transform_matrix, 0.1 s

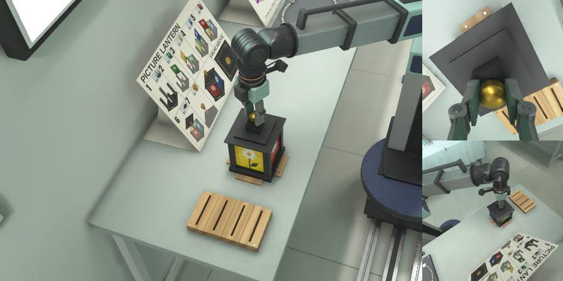R 585 -465 195, 0 0 -100, 50 87 0, 28. Camera 1430 -112 1186, -56 -33 -76, -39 92 -11
matrix: -0.868 0.497 0.000 0.585 0.497 0.868 -0.004 -0.465 -0.002 -0.003 -1.000 0.195; gripper: 0.028

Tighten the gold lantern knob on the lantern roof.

matrix: -0.868 0.496 0.001 0.585 0.496 0.868 -0.004 -0.465 -0.002 -0.003 -1.000 0.197; gripper: 0.039
